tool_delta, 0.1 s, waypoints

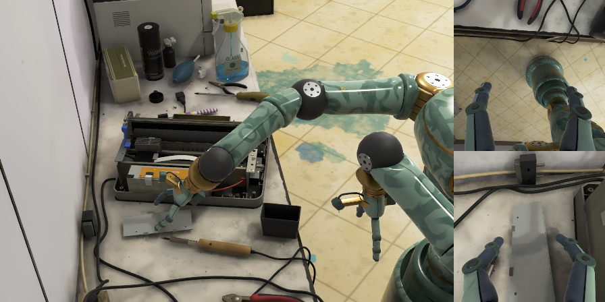R -177 931 945, -73 68 -8, -11 0 99, 61, tips 0 -36 97, 0 36 97. L 205 790 742, 0 100 0, -11 0 99, 83, tips 0 50 96, 0 -49 97. Camera 1716, -2 63 78, 100 4 0

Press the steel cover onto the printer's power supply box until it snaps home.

R483500516500500500499t500500500i500500499 L500501500500500500500
